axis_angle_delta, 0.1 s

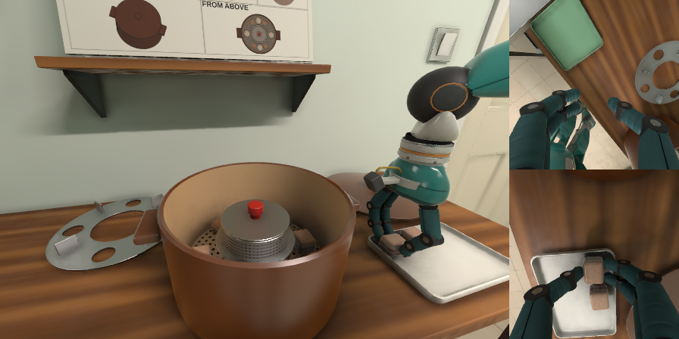R 413 -330 30, 0 0 -100, 100 -1 0, 26, tips 0 -23 146, 12 21 146, -12 21 147. L 391 322 206, 1 -1 -100, 80 -60 1, 39, tips 0 29 146, 12 -28 146, -12 -28 146. Base. Head -14 22. Camera 198 -23 275, 90 -23 -37, -24 -97 0

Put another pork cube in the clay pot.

right position: 0.0 0.0 0.0; gripper: 1.1; thumb: 0.0 0.8 -0.3; index: 0.0 -0.4 -0.1; middle: 0.0 -0.6 -0.2
left position: 0.0 0.0 0.0; gripper: 4.0; thumb: 0.0 0.0 0.0; index: 0.0 0.0 0.0; middle: 0.0 0.0 0.0
base: 0.0 0.0 0.0
head: 0.1 0.0
